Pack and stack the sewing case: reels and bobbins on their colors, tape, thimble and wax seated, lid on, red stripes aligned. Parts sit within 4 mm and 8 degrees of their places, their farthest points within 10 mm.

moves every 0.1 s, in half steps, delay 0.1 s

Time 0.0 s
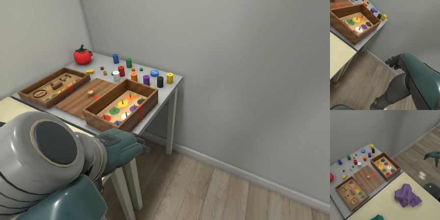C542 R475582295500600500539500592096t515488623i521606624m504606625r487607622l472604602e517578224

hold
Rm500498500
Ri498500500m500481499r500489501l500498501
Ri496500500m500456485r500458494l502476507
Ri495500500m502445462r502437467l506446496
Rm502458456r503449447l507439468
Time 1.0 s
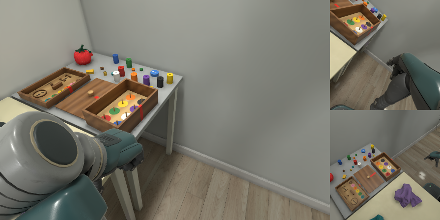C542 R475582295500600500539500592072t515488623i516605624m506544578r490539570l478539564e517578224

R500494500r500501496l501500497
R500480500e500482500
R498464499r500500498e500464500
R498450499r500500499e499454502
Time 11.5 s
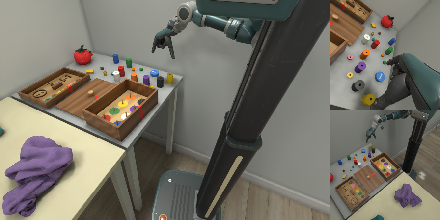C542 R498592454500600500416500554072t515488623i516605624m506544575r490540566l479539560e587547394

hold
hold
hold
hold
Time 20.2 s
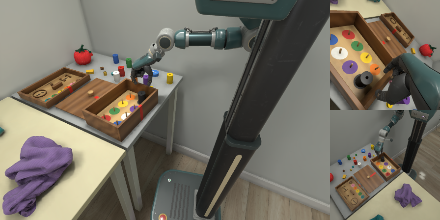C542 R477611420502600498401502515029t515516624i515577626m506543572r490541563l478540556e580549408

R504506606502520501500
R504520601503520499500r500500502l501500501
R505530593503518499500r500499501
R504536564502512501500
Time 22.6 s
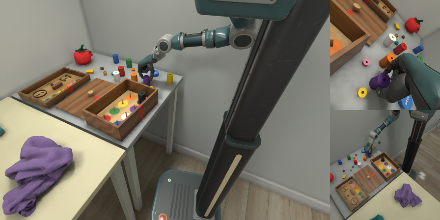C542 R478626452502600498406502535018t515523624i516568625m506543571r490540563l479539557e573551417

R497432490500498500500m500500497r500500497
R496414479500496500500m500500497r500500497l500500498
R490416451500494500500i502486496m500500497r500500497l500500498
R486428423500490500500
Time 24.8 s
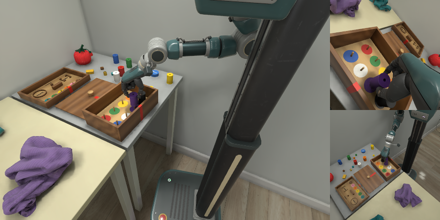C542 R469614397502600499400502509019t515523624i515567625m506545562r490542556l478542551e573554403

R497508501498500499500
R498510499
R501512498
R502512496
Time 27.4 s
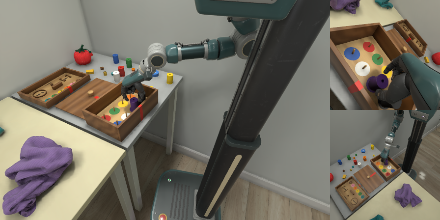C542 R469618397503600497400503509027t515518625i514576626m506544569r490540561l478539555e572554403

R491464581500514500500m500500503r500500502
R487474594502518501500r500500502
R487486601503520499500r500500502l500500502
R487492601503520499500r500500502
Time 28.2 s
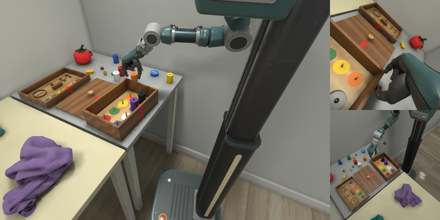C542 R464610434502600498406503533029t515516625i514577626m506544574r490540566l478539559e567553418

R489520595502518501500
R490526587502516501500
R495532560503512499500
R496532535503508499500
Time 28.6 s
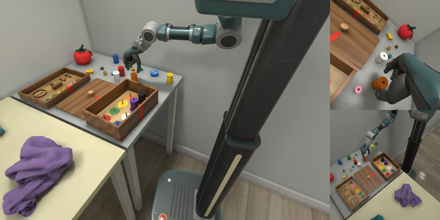C542 R461614454502600498411502545029t515516625i514577626m506544574r490540566l478539559e561554424

R499522513
hold
hold
hold
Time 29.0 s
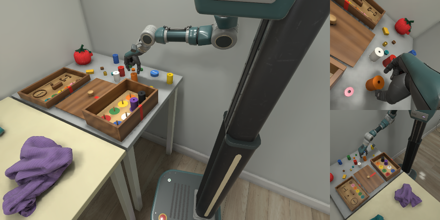C542 R461619459502600499412502548029t515516625i514577626m506544574r490540566l478539559e559555424

hold
hold
R502498496
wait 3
R501514498
R503526499t500503500i500496500
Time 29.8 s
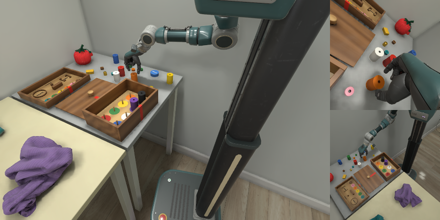C542 R461619458502600499412502548029t515516625i514577626m506544574r490540566l478539559e559555424

R503530497t500505500i500494500
R501524498t500506500i500494500
R499518497t500505500i500493500
R499512497t500505500i500493500
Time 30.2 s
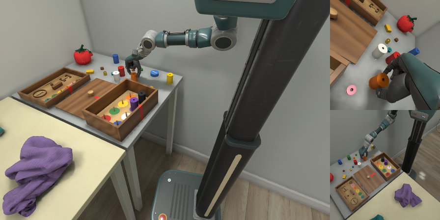C542 R461625458502600499412502548022t515521625i515572626m506544574r490540566l478539559e558555423

Rt500505500i500498500
R502502496t501505499i501495499
Rt501509497i502490497m500500498r500500498l501500498
Rt502514496i503484495m500500497r500500497
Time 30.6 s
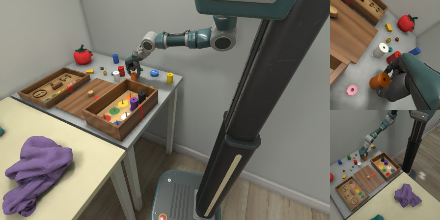C542 R461626458502600499412502548019t515523625i515570626m506544574r490540566l478539559e557556423

R501498498m500500497l501500497
R501482498t501515497i501486497m500500497r500500497
R501462498m500500497r500500497l501500497
R501436487m500500497r500500497
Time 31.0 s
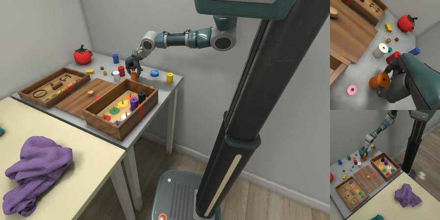C542 R461624458502600499412502548018t515523624i515568625m507544570r490540562l479539556e558556423

R501418472i502486496m500500497r500500497l500500498
R500414448500498500500m500500497r500500497l500500498
R499422428500496500500
R500438409m500500497r500501498l500501498
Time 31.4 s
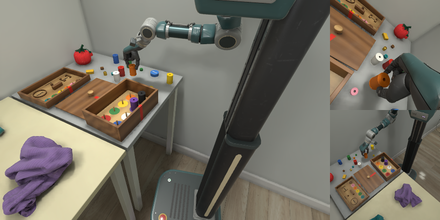C542 R461608451502600499412502547018t515523624i515568625m507544566r490540559l479539553e561554422

R500454400500496500500
R500478394
R499502396500496500500m500501499r499501499l500501499
R501534408498496499500
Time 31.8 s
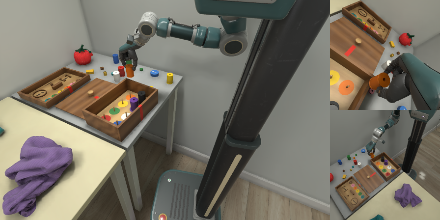C542 R461600431502600499411502545018t515523624i515568625m507544564r490541557l479540552e564556413

R500558426e507506462
R501564455500498500500r500501499l500501499e506502485
R499554480e503498508
R500532496e501498513
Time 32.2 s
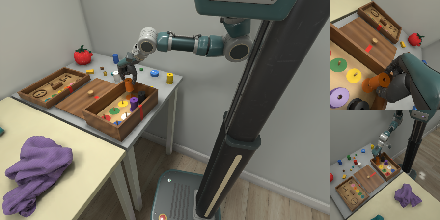C542 R461611418502600499410502543018t515523624i515568625m507545563r490542556l478542551e565558404

hold
hold
hold
hold
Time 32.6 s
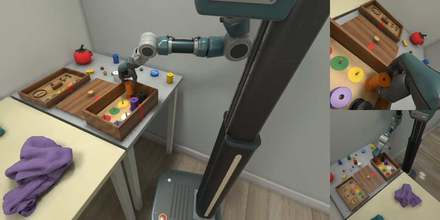C542 R461614418502600499410502543018t515523624i515568625m507545563r490542556l478542550e565558406

hold
R501500498502500501500
R501502498
R501506498502500501500
R501510498
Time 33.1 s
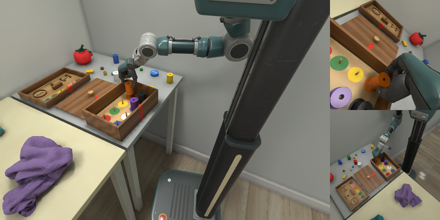C542 R461614418501600500410501543018t515523624i515568625m507545563r490542556l478542550e565558405

R501512498
R501512498
R501510498
R501510498
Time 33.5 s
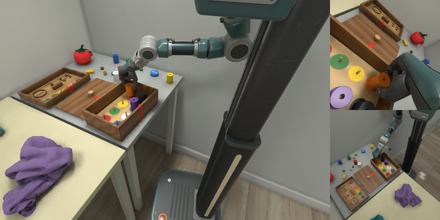C542 R461617418501600500410501543018t515523624i515568625m507545563r490542556l478542550e565558405

R501512498
R501512498
R501512498
R501510498
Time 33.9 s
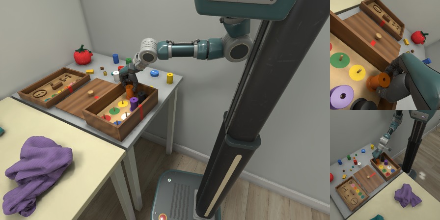C542 R461619418501600500410501543018t515524624i515568625m507545563r490542556l478542550e565558404

R501508498
hold
hold
hold
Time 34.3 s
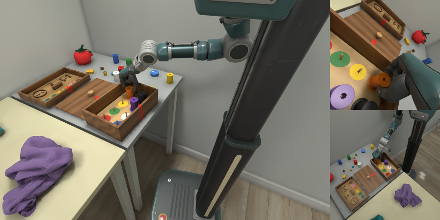C542 R461621418501600500410501543018t515524624i515568625m507545563r490542556l478542550e565558404

R499500497t501509498i502491498r500501500
R499502497t500502500i500498500r500501500
Rt500499500i500501500r500499500
Rt500499500i500501500r500499500
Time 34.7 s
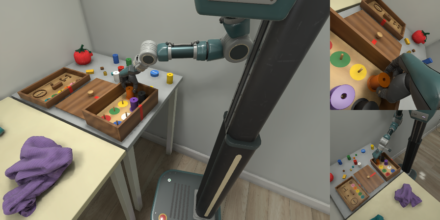C542 R461621418501600500410501543020t515523624i515569626m507545563r490543556l478542550e564558404

Rt500498500i500502500
Rt500498500i500502500
Rt500496500i500505500m500499503r500499502l500499501
R501498498t500497500i500504500m500499507r500499504l500499503
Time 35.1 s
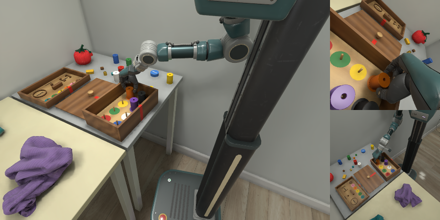C542 R461621418501600500410501543023t515520624i514572626m507545563r490542556l478542550e564558404

R501484498m500498507l501498506
R500468500m500499507r500499506l500499504
R491454516t500498500i500502500
R479446537m500501503r500500504l500500502
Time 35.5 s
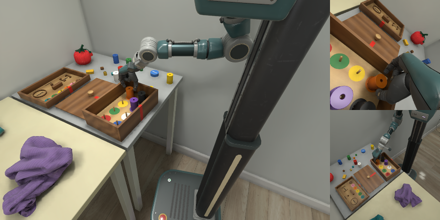C542 R461617418501600500410501543026t515518624i514576626m507543572r490540562l478540556e565558405

R462456562500498500500r500500502
R453472578r500500502
R449488587498498499500l501500502
R447496588498498499500m499500501
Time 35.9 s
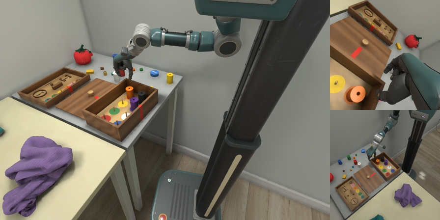C542 R453609432501600500409501542029t514516624i514577626m507544574r490540565l478540557e559558415

R447504588500498500500
R449510587l500499501
R453520582500498500500
R458530576
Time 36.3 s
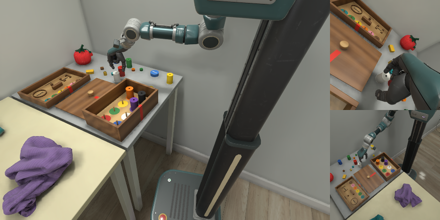C542 R442611451502600499409502541029t515516624i515577626m506544574r490540566l479539559e546557427

R469536554
R483536530
R494524508
hold
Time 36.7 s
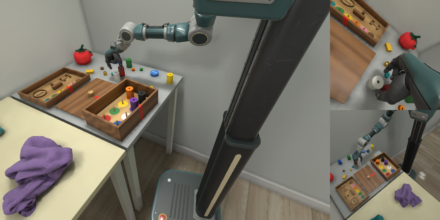C542 R436618461503600499409503540029t515516624i515577626m506544574r490540566l479539559e537555433

hold
hold
R503512497
R503526497t500503500i500497500
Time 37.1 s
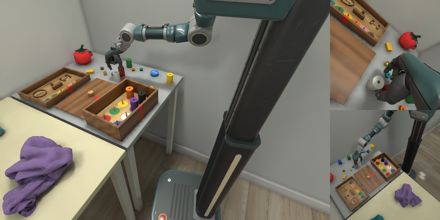C542 R436619461502600499409502541029t515516624i515577626m506544574r490540566l479539559e536555433

R503532497t500505500i500494500
R501524498
R501518498t500505500i500494500
R502510496t500504500i500494500
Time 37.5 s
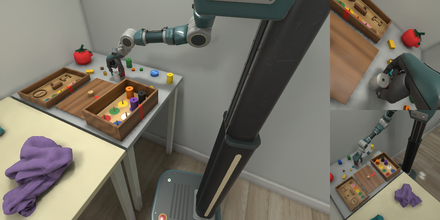C542 R436625461502600499409502540023t515521624i515573626m506544574r490540566l479539559e535556431

R502504496t500504500i500494500
Rt501500500i500498500
Rt501506499i501493498m500500499
Rt501511498i501488497m501500497r500500497l501500498
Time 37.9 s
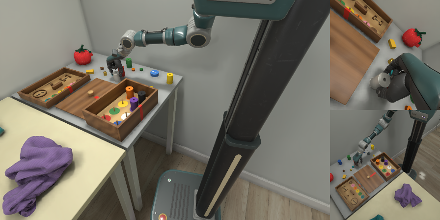C542 R436626461502600499409502540020t515522625i515570626m506544574r490540566l479539559e535556431

R501496498t501515496i502485496
R501482498i502486496m500500497r500500497l501501497
R502462494t501516496i502485496m500500497r500500497l501500497
R508438480499498502500t501515497m500500497r500500497
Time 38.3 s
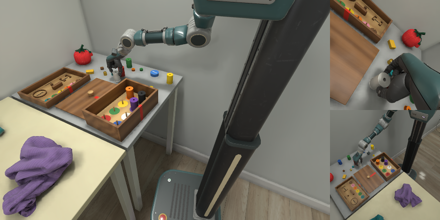C542 R436624461502600499409502540018t515524624i515568625m506544571r490540563l479539557e535556431

R515424459500496500500m500500497r500500497l500500498
R523424434500494500500
R529434414500494500500m500500497r500501497l500500498
R532448405500492500500
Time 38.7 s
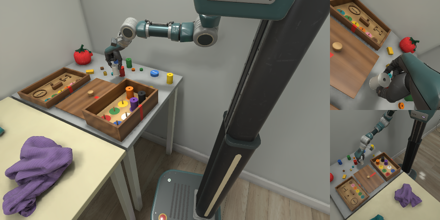C542 R439610451502600499407502538018t515523624i515568625m506544567r491540560l479539554e542556431

R532458401500492500500m500500497l500501498
R534468397500492500500
R534474395500492500500m500501498r499501499
R535480393498490499500
